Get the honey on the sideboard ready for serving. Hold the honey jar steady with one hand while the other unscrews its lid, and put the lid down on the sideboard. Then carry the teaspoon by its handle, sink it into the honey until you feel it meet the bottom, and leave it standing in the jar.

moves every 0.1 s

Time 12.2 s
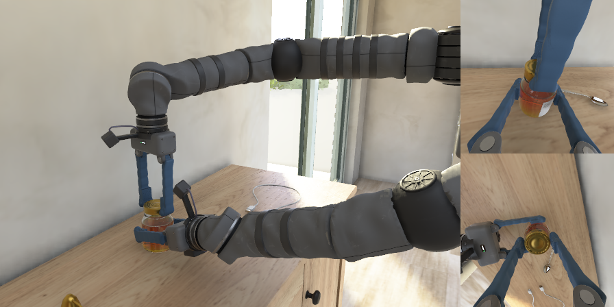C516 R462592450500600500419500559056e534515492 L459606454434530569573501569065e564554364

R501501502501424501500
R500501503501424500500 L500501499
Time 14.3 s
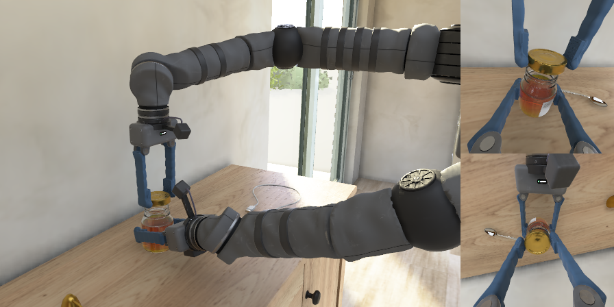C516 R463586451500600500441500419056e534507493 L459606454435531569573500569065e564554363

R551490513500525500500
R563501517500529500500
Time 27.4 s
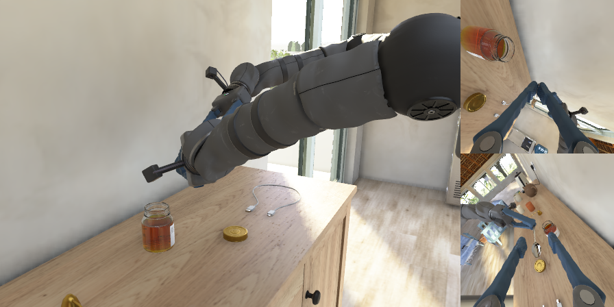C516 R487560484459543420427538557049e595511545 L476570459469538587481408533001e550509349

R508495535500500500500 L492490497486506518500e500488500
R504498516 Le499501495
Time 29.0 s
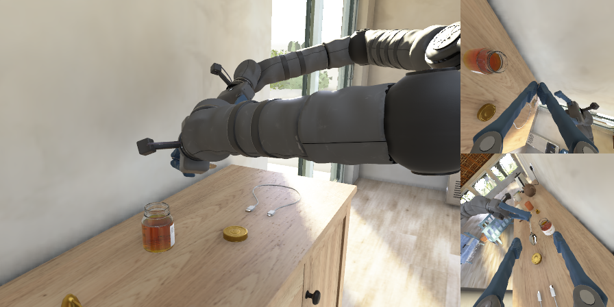C516 R490558495459543419427538557073e597509546 L474567458467544583501412547001e550523343

Le505529499
Le506530501
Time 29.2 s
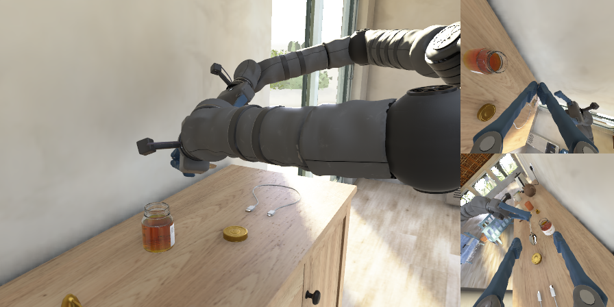C516 R490558495459543419427538557073e597509546 L474567458467544583501412547001e551527342

Le507531503
Le508532506
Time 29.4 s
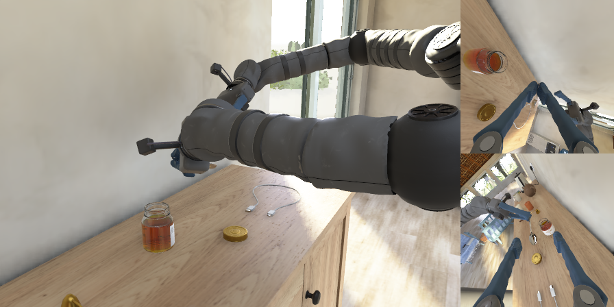C516 R490558495459543419427538557073e597509546 L474567458467544583501412547001e552532343

R501500503500500500507 L497497499496501506500e506521506
R502499510 L492490497486504518500e500498505
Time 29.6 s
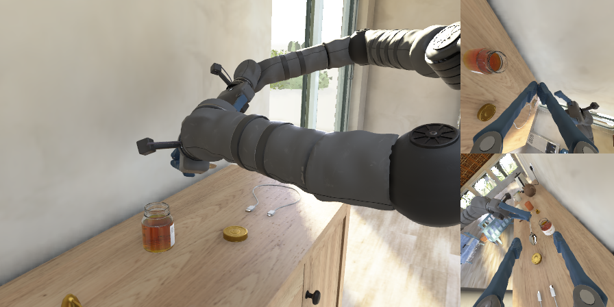C516 R490558495459543419427538557073e597509546 L474567458467545583502412548001e553537344

R503499514 L486483494477508529500
L483478493471510537500
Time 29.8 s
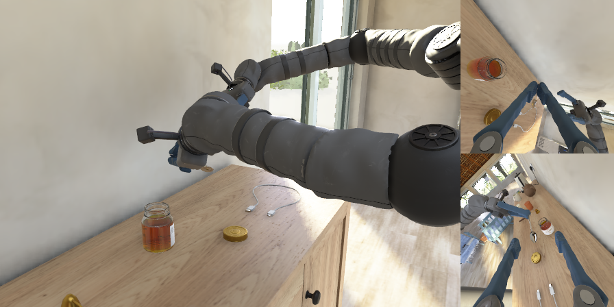C516 R490558497459543419427538557080e597508546 L473566457465547581511416553001e553535344

L481477491468511540500
L481476491467511541500
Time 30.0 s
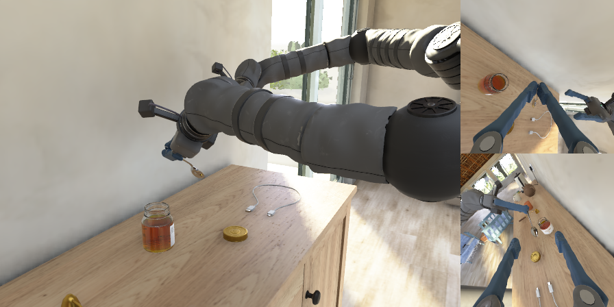C516 R490558499459543419427538557080e598508546 L469561456457552574535435567001e551528344

L482476491468511540500
L483479492470511538500
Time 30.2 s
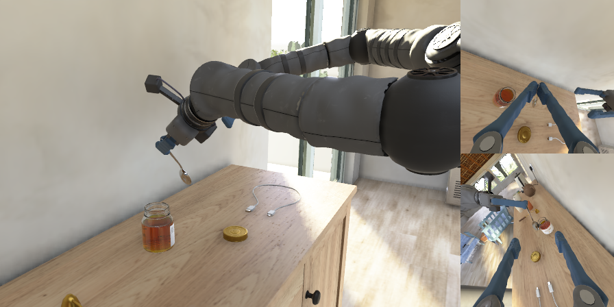C516 R491558499459543419427538557080e598508546 L466558455449555567552457574001e550521345

L485485493474510533500
L488496495479508525500
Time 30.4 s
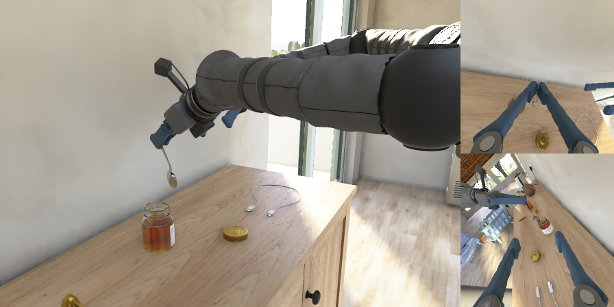C516 R491558499459543419427538557080e598508546 L463555453442554561562480576001e550516345

L492505497486505517500
L496510499
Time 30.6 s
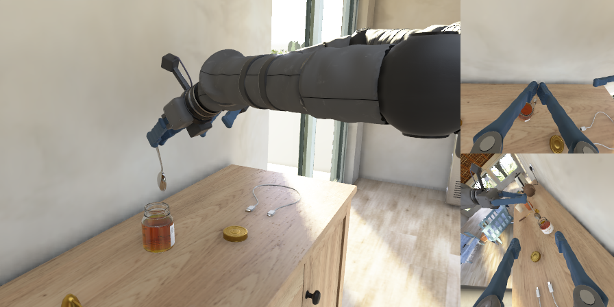C516 R491558499459543419427538557080e598508546 L462554453439553559566492575001e550514346

L498510499
L500507500499500501500
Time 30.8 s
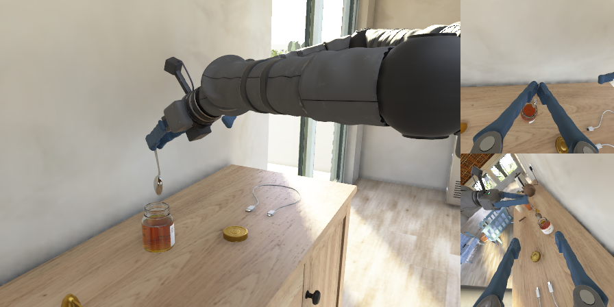C516 R490558499459543419427538557080e598508546 L461556453437552558567499574001e550515347

hold
L500501500
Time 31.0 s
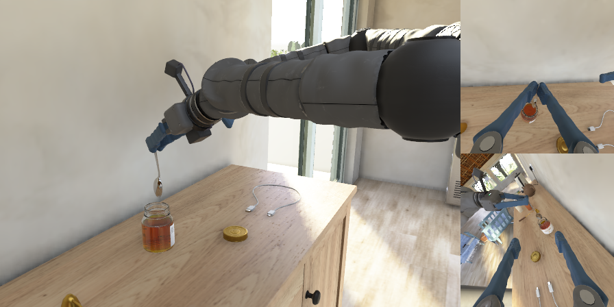C516 R490558499459543419427538557080e598508546 L461557453437552558567499574001e550515347

hold
hold
L500502498
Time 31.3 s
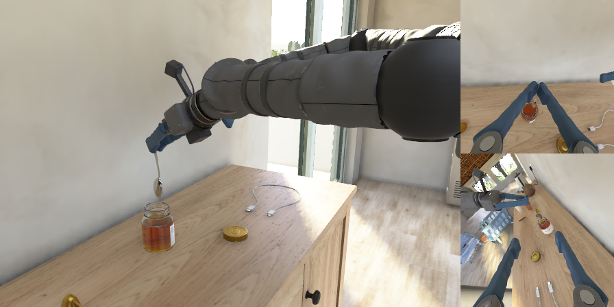C516 R490558499459543419427538557080e598508546 L461557453437552557567500574001e550515347

L500506497
L499514495
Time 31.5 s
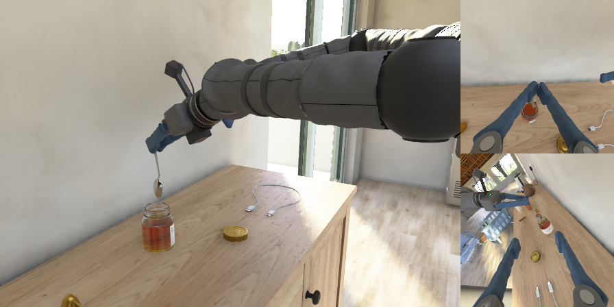C516 R491558499459543419427538557080e598508546 L461558452437552557567499574001e550515346

L499521494
L499528495
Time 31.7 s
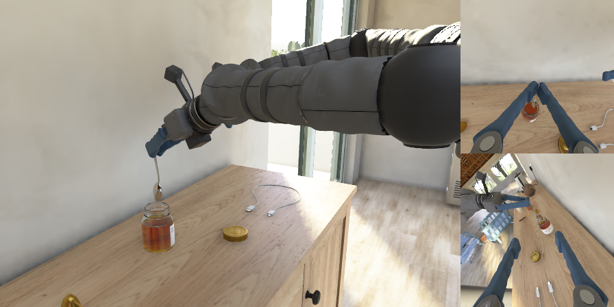C516 R491558499459543419427538557080e598508546 L461561451437552557567500574001e550517346

L500533497
L500536499
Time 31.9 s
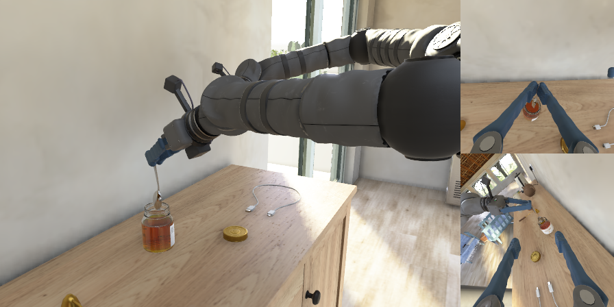C516 R490558499459543419427538557080e598508546 L461565451437552557567499574001e550520346

L500538500
L500536500
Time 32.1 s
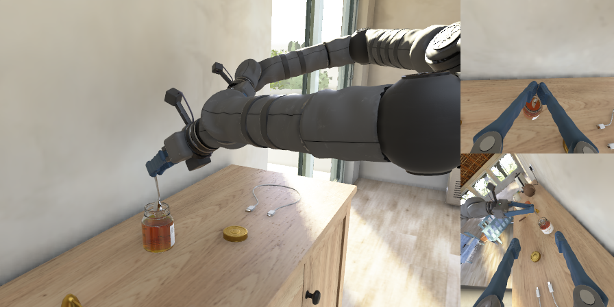C516 R490558499459543419427538557080e598508546 L461571451437552558567499574001e551524346

L500532500
L500526500
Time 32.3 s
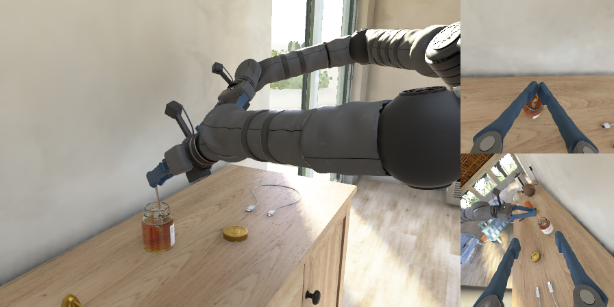C516 R490558499459543419427538557080e598508546 L461577451437552558567499574001e551528347

L500521500
L500515500
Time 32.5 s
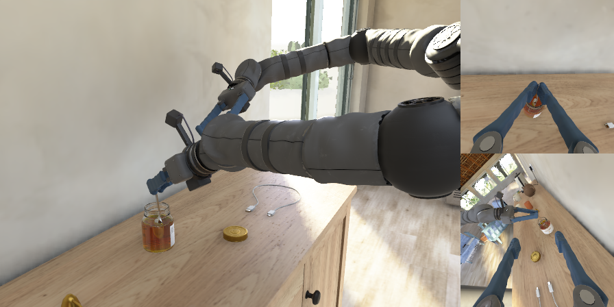C516 R490558499459543419427538557080e598508546 L461580451437552557567499574001e552530348

L500510500
L500506500
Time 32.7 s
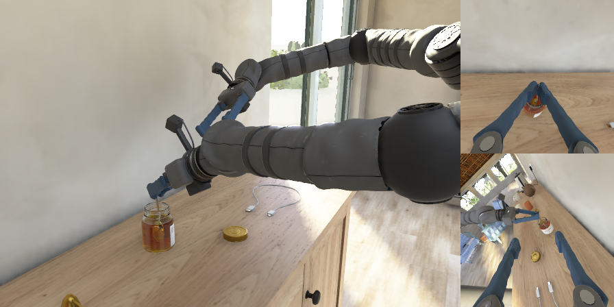C516 R490558499459543419427538557080e598508546 L461583451437552557567499574001e552532348

hold
hold
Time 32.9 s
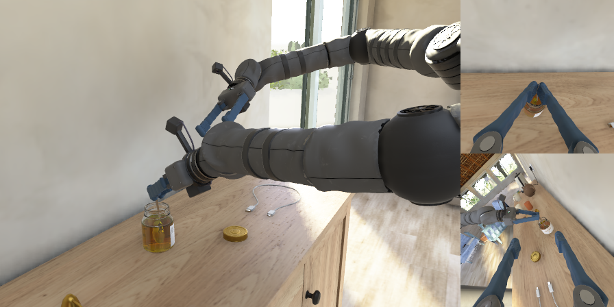C516 R491558499459543419427538557080e598508546 L461583451437552557567499574001e553532349

hold
hold
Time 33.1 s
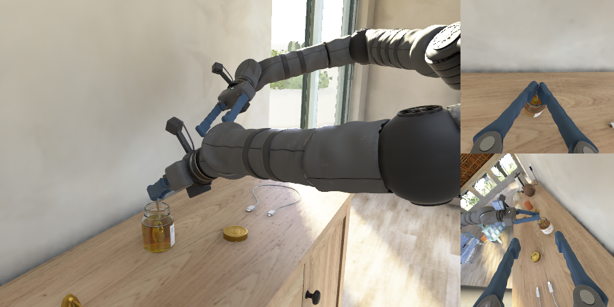C516 R491558499459543419427538557080e598508546 L461583451437552557567499574001e553532349

hold
L500501500
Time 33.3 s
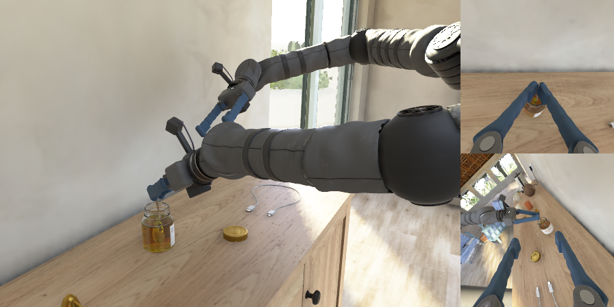C516 R490558499459543419427538557080e598508546 L461583451437552557567499574001e553532349

L500503500
L500504500
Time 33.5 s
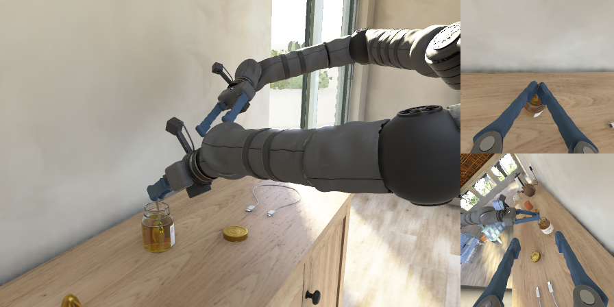C516 R491558499459543419427538557080e598508546 L461583451437552557567499574001e553532349

L500505500
L500505500
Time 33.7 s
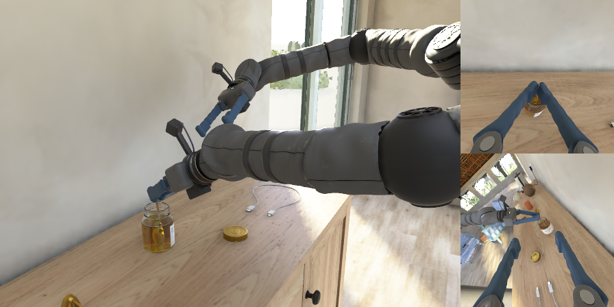C516 R490558499459543419427538557080e598508546 L461584451437552557567499574001e553533349

L500505500
L500506500
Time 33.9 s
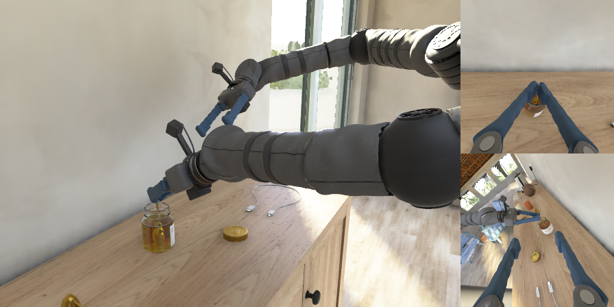C516 R491558499459543419427538557080e598508546 L461584451437552558567500574001e553533349

L500500500
hold
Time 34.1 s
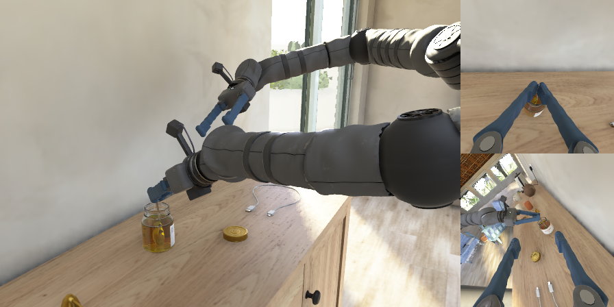C516 R491558499459543419427538557080e598508546 L461584451437552558567500574001e553533349

hold
hold
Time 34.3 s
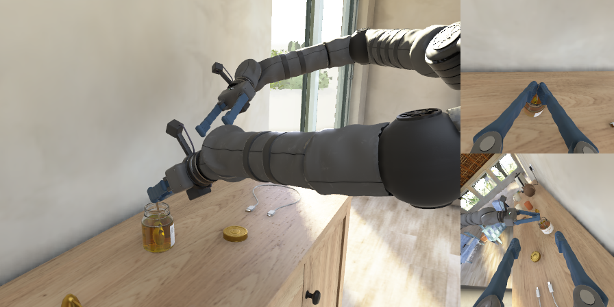C516 R490558499459543419427538557080e598508546 L461584451437552557567500574001e553533349

hold
hold
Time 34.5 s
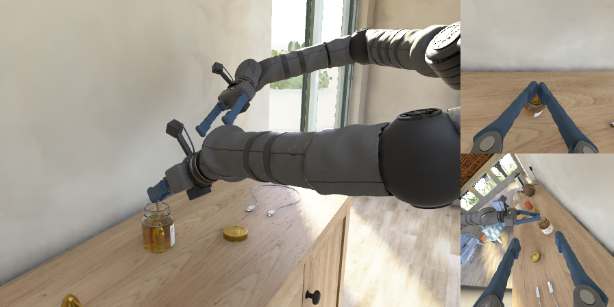C516 R491558499459543419427538557080e598508546 L461584451437552557567499574001e553533349

L500500500500500500534
hold
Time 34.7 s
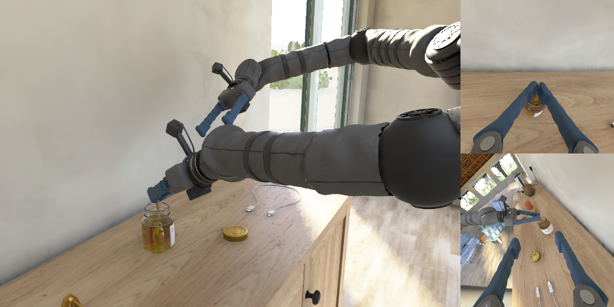C516 R491558499459543419427538557080e598508546 L461584451437552557567499574001e553533349

hold
hold
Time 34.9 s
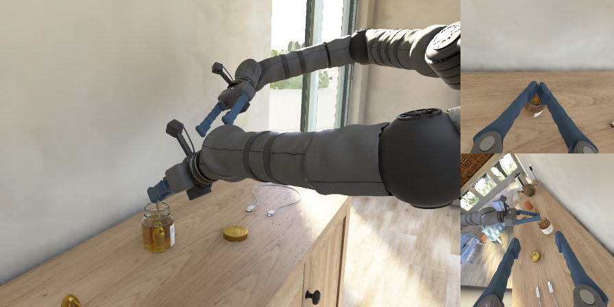C516 R491558499459543419427538557080e598508546 L461584451437552557567499574002e553533349

hold
hold
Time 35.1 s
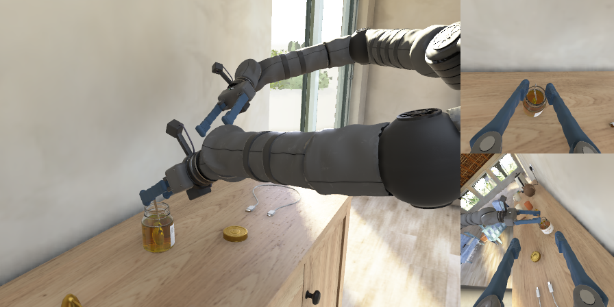C516 R491558499459543419427538557080e598508546 L461584451437552557567499574037e553533349

hold
hold
